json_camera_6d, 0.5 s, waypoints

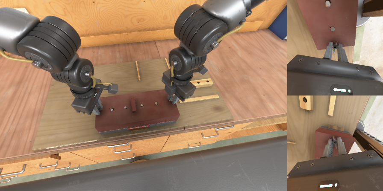R 116 12 522, 1 54 84, 58 68 -45, 17. L -174 52 496, 0 55 84, -22 82 -53, 17. Base. Head -9 57. Camera 564, 0 -55 -84
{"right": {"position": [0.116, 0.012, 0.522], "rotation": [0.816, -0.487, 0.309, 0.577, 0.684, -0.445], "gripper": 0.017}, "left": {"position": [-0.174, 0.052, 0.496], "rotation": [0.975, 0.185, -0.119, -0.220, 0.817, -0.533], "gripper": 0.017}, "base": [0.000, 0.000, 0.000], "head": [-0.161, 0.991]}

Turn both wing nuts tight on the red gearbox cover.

{"right": {"position": [0.115, 0.014, 0.521], "rotation": [0.876, 0.404, -0.263, -0.482, 0.736, -0.476], "gripper": 0.000}, "left": {"position": [-0.175, 0.053, 0.496], "rotation": [0.244, 0.812, -0.530, -0.970, 0.205, -0.132], "gripper": 0.000}, "base": [0.000, 0.000, 0.000], "head": [-0.160, 0.990]}
